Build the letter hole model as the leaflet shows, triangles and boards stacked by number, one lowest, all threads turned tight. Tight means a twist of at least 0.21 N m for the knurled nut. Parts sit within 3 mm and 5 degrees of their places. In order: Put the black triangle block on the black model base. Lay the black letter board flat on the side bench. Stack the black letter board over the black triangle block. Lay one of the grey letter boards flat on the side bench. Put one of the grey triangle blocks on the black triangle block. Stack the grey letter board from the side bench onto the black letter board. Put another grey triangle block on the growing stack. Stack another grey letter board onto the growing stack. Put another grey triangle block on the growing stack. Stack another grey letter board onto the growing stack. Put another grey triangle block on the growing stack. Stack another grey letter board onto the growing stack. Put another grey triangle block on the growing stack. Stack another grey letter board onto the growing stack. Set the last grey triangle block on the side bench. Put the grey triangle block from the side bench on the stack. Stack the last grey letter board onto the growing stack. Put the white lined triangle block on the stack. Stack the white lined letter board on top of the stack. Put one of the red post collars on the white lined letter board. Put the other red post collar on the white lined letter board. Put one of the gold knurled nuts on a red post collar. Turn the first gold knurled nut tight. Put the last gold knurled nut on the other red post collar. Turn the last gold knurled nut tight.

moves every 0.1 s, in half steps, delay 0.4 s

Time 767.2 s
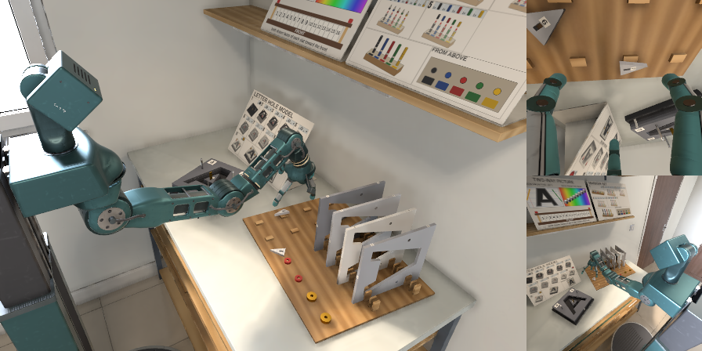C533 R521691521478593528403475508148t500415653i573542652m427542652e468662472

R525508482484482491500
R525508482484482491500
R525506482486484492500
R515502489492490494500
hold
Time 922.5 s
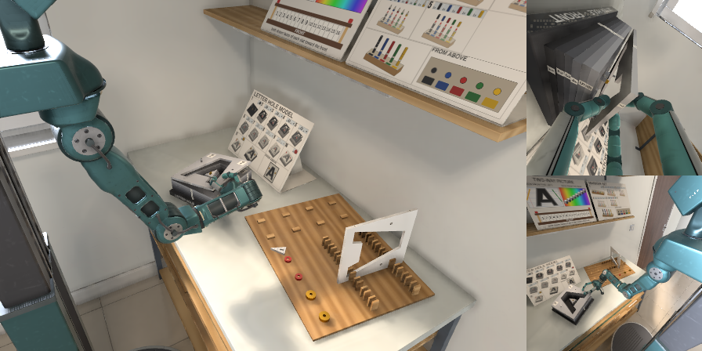C533 R458688531452510587495401509022t500485655i518511652m482511652e430663445

R500502500477500488500t500495505m502499501
R505502489486498492500t500501506m502499501
R511500479t500509503m501500499
R514500471t500511502m499500499
R516498468t500508501
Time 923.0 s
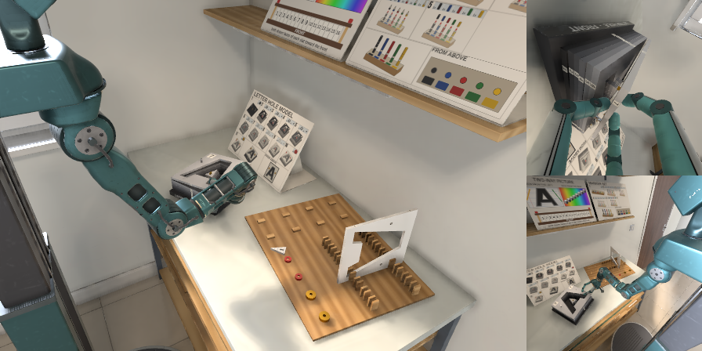C533 R458690531455536582484407532022t500484648i518511652m482510652e430662449

R522488459t500505499m499501499
R526478454t500501495
R518484468t500495497
Rt500494499
Rt500495501
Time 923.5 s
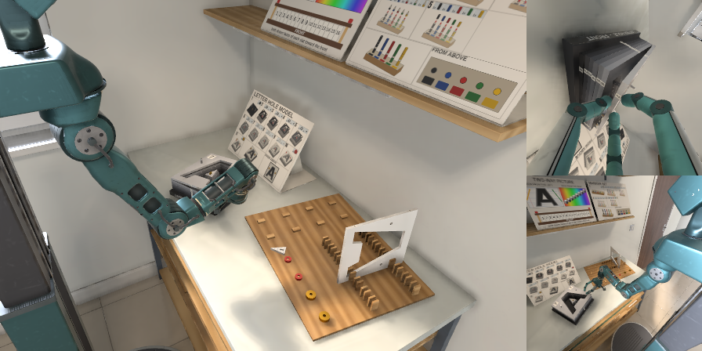C533 R461690525455542579480409537019t500490655i518511652m482510653e431662447

Rm500500501
hold
hold
Rt500496501i503502501m497502501
Rt500481505i516509505m484509504
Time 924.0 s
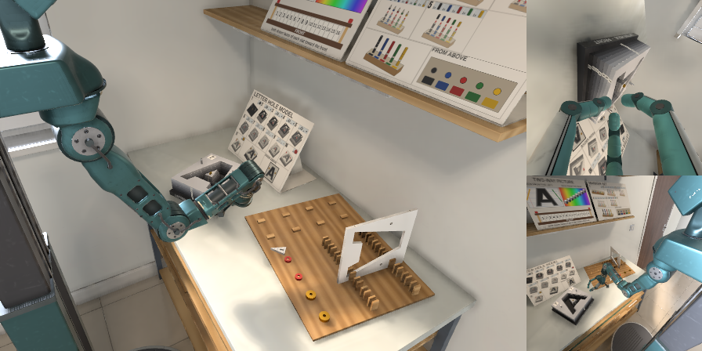C533 R464687519455542579480409537022t500485652i518511652m481511652e432662446

Rt500460507i532519505m470517504
Rt500446501i540523502m457525500
Rt500459497i534520497m463522497
Rt500473494i526515494m473515495
Rt500485496
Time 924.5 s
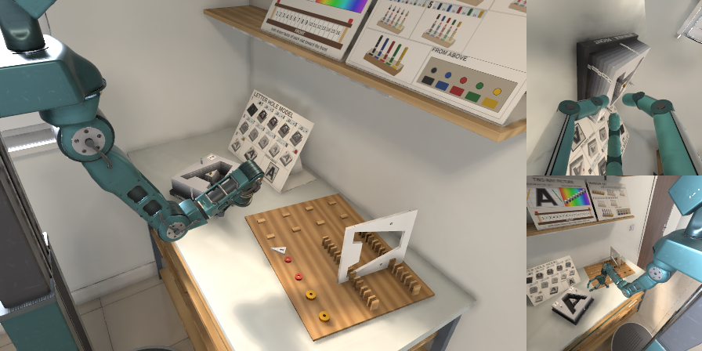C533 R464687519455542579480409537033t500478654i523513654m477513654e432662446

hold
hold
Rt500497499
Rt500498499
R509498499498510506500t500509500i495497500m504497500
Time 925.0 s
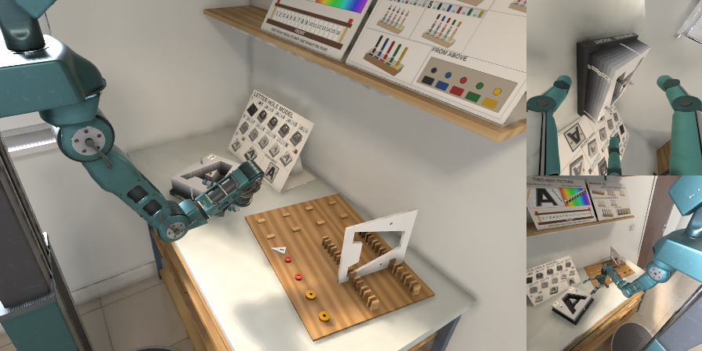C533 R464687519455542579480409537146t500419654i570540653m429541653e432662446

R523498497496526514500t500514500i490494500m509495500
R543500492492548525500t500512500i490494500m510494500
R560504486488568538500t500508500i490494500m509495500
R571506480485578546500t500505500i490494500m509495500
R573508477487578547500t500505500i490494500m509495500
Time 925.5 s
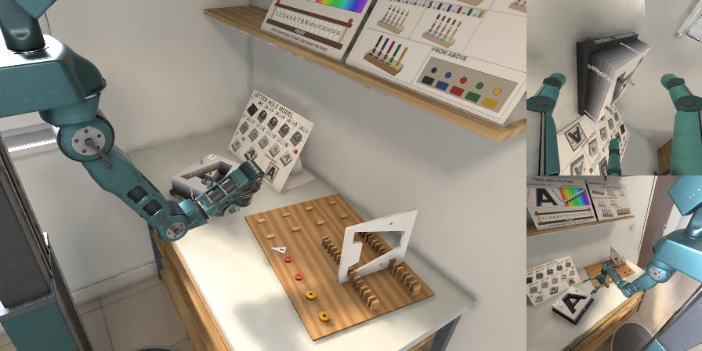C533 R466687519459542581485409539144t500420653i569540653m430540653e432662445

R572508474487578547500t500505500i490494500m509495500
R570510469487578547500t500507500i490494500m509495500
R568510463485578546500t500508500i490494500m509495500
R564512457483576545500t500508500i490494500m509495500
R560512451483574545500t500508500i490494495m510494500
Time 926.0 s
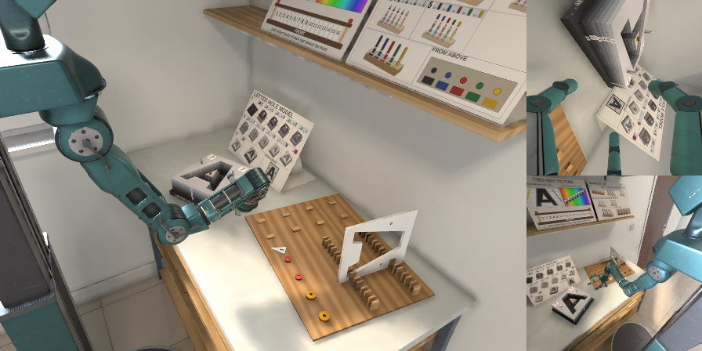C533 R484688515499544590544420540111t500433653i553531653m445532653e434662442

R554512449483574545500t500508499i490494490m510494495
R549510445483574545500t500509500i489494486m510494491
R542508442482574547500t500510499i490494488m510494486
R535504437482574547500t500512493i491495493m510494488
R527504436482574547500t500512489i497498498m509495493
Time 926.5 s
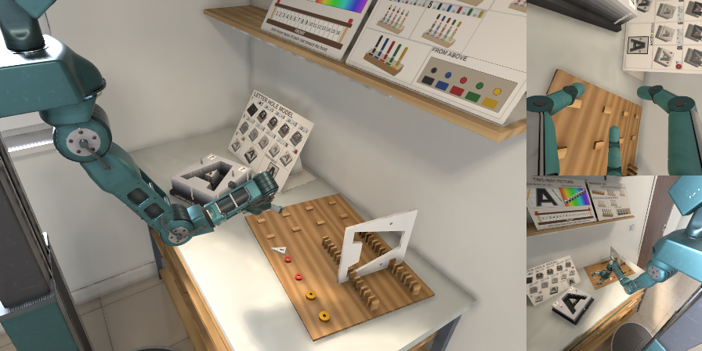C533 R502692504534565568588453501081t500445653i537521650m459524653e439661441

R521508431482576549500t500512486i497498500m503498497
R509514428482580553500t500511490m503499499
R501516431483578551500t500509495m502499500
R497514440484568543500t500503502i493496496m508495496
R495512450487556536500t500494504i500500499m501499500
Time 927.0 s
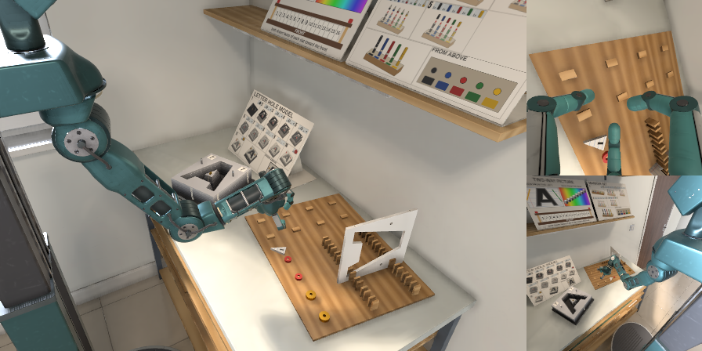C533 R512694488536587533585484450049t500461646i524514637m474515638e445657440

R493508465491544527500t500498499i501501500
R494504478493526517500t500504497
R498502490497510507500
hold
Rt500501500
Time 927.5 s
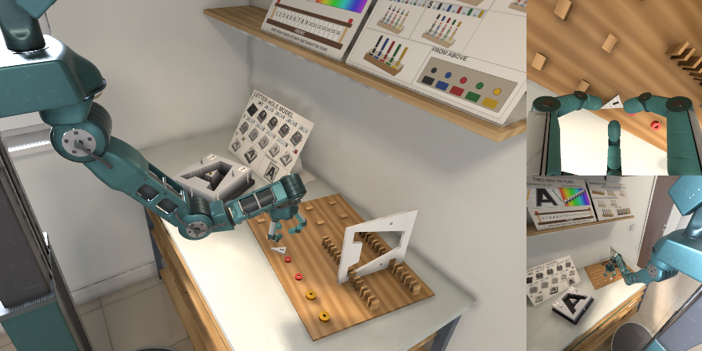C533 R512698471507600503539500408034t500470639i520511635m480512635e452653438

hold
R500508500
R498526499501498498500
R498538499
R498540499499498497500
R498538499
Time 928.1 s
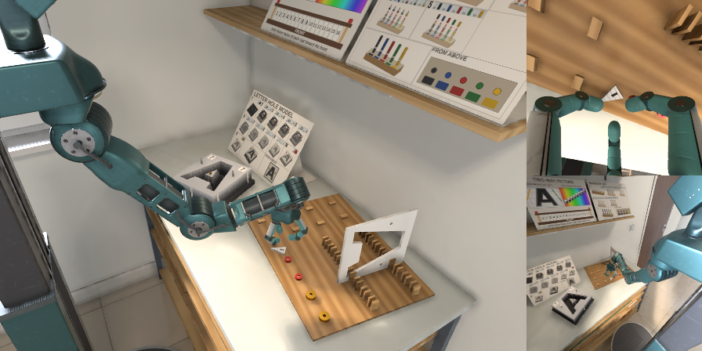C533 R511699467499600500528500404036t500474637i523513636m477513637e453653437

R498538499
R498530499
R500520500
R500514500
R500510500
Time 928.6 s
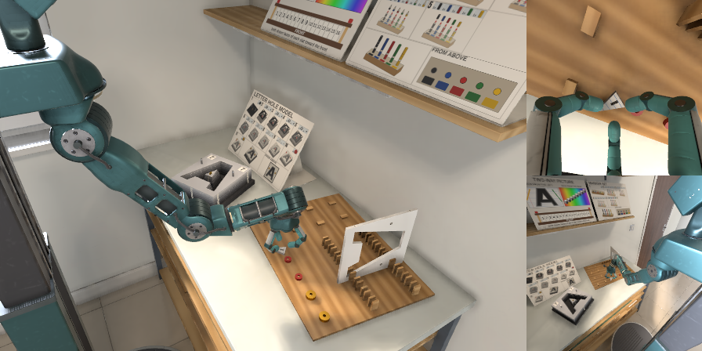C533 R511707467501600500529500404036t500474637i523513636m477513637e451654437

R500508500
hold
hold
hold
hold
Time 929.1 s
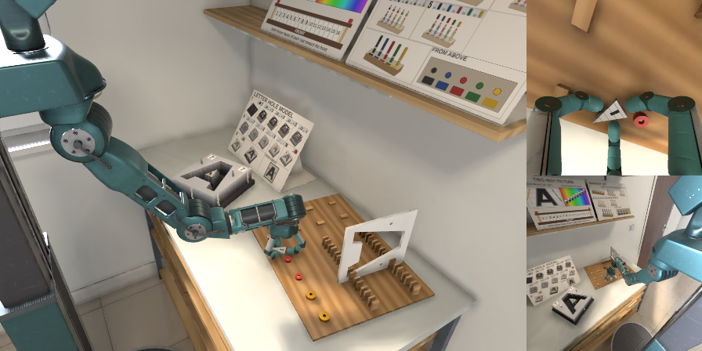C533 R510713467501600500529500404036t500474637i523513636m477513636e451654437

Rt500503500i497498500m503498500
Rt500504500i496498500m504498500
Rt500504500
Rt500503500i496498500m504498500
Rt500503500i496498500m504498500
hold
Rt500503501i496498501m504498501
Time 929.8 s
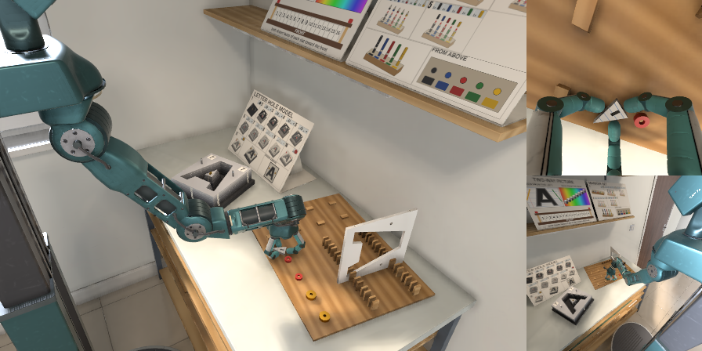C533 R510713467501600500529500404030t500477636i520512636m479512636e451654437

Rt500503501i496498501m504498501
Rt500501500i498499500m501499500
Rt500501498i497498497m503498497
Rt500505496i492495494m508496494
Rt500508495i488493491m512493492
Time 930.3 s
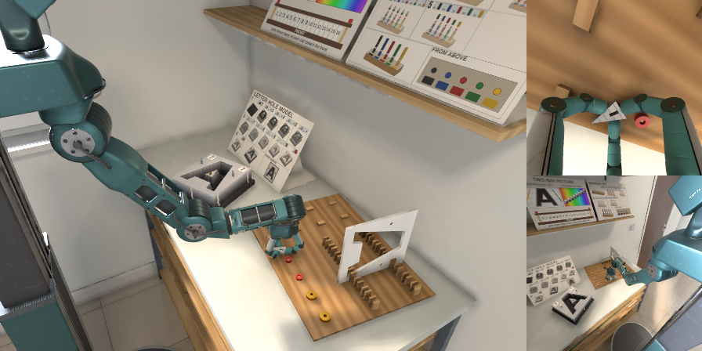C533 R511713467501600500529500404022t500480636i516509637m483510636e451654437

Ri489494493m511494493
Ri490494493
hold
hold
hold
R500492500
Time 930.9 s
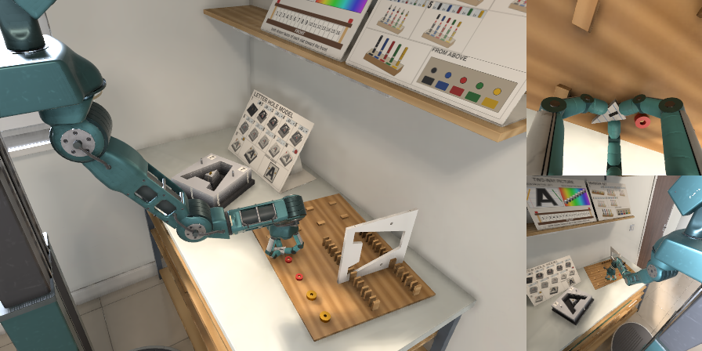C533 R511713467501600500529500404020t500481635i514508636m484509635e451654437

R500480500
R500458500
R500444500
R500460500
R500486500
hold
R500500500
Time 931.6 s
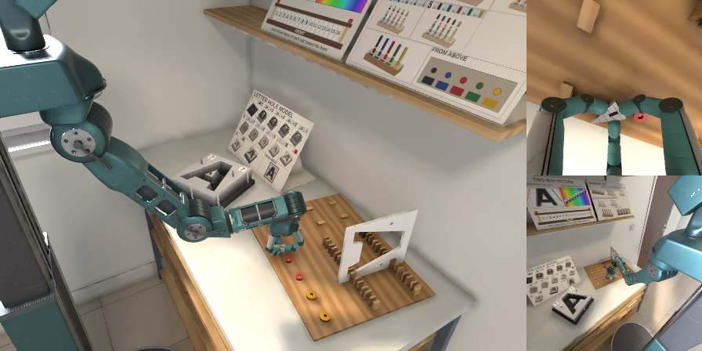C533 R511709467501600500529500404019t500481636i514508635m484509636e451654437

R500498500
R500484500
R501468503
R501456503
R500452500
